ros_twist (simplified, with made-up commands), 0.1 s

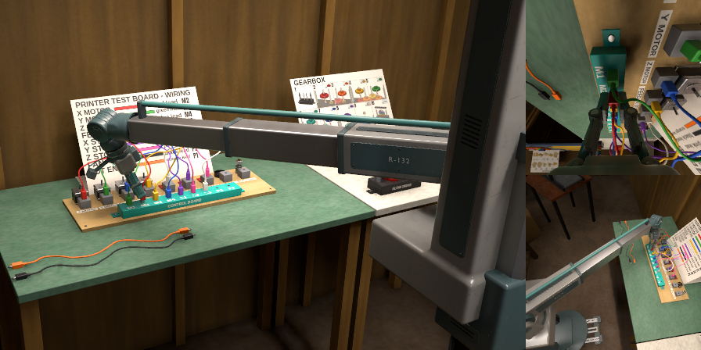R 867 472 877, -1 -38 -92, 100 0 -1, 15. Base. Camera -798 1046 1691, 79 -47 -40, -49 -87 4

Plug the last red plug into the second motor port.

twist: {linear: {x: 0.000, y: -0.004, z: -0.022}, angular: {x: 0.00, y: 0.00, z: 0.00}}
gripper: {position: 0.007}
cmd_vel: {linear: {x: 0.000, y: 0.000}, angular: {z: 0.00}}
